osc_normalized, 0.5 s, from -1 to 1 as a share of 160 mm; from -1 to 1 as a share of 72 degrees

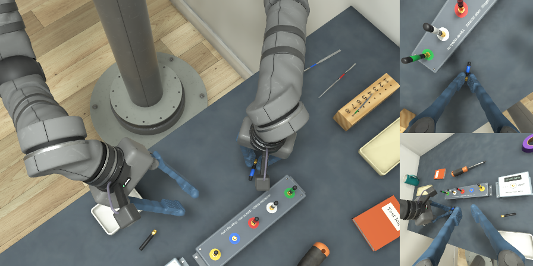R 662 -127 157, 40 50 -76, 31 -86 -40, 24. L 636 62 16, 0 0 -100, -74 -67 0, 7. Camera 801 -166 821, -33 18 -93, 48 88 0

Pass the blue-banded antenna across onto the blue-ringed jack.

[-0.032, 0.034, 0.028, 0.000, 0.000, 0.000, 0.62, -0.021, -0.094, 0.220, -0.186, -0.134, -0.150, 0.90]
